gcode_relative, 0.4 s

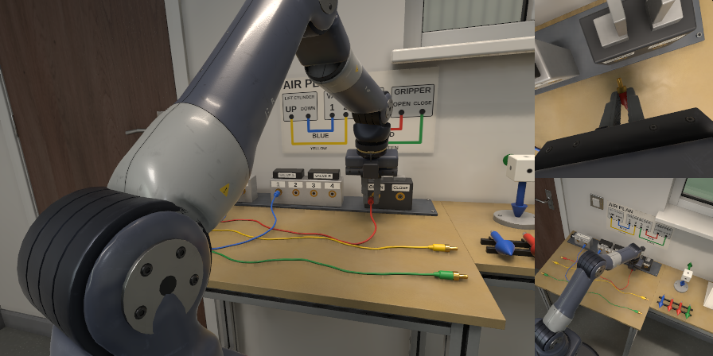R 657 -184 57, 23 -1 -97, -2 -100 0, 13. Camera -122 -190 318, 91 31 -25, 31 -95 -6

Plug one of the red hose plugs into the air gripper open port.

G91 G1 X9.6 Y2.3 Z-4.4 A0.0 B0.0 C0.5 S0.2
